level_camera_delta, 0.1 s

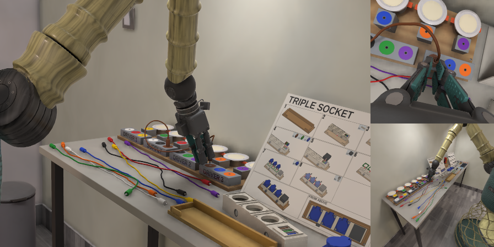R 75 507 1706, 34 91 23, 57 0 -82, 12. Camera 1422, 1 24 97, 100 -4 0

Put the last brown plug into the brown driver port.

R501502501500500500488
